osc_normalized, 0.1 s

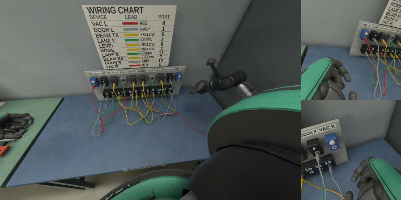R 360 -450 217, 42 48 -77, 52 -82 -23, 11, tips 17 29 106, 17 66 108, 7 44 74, -10 41 66, -21 39 60. L 481 289 224, -22 -73 -65, -97 24 5, 11, tips 18 -28 106, 17 -65 108, 6 -43 74, -10 -40 66, -21 -39 60. Base. Head -28 45. Camera 79 -38 595, 61 -33 -72, -47 -88 1

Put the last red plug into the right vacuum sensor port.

[-0.049, 0.004, -0.027, -0.008, -0.004, 0.164, 0.77, 0.000, 0.000, 0.000, 0.000, 0.000, 0.000, 0.000, 0.000, 0.000, 0.000, 0.000, 0.000, 0.000, 0.000, 0.000, 0.000, 0.000, 0.000, 0.000, 0.000, 0.000, 0.75, 0.000, 0.000, 0.000, 0.000, 0.000, 0.000, 0.000, 0.000, 0.000, 0.000, 0.000, 0.000, 0.000, 0.000, 0.000, 0.000, 0.000, 0.000, 0.000, 0.000]
